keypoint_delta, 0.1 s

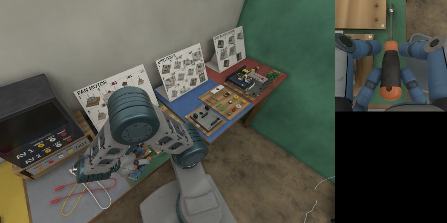R -119 665 285, 49 77 41, 3 45 -89, 48, tips 0 -33 156, 29 0 156, 0 34 157, -33 0 156. Base. Camera 1561, 0 75 66, 100 0 0

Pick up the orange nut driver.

R530461523481532470475509494t500500500i500500500m500495498r504500499
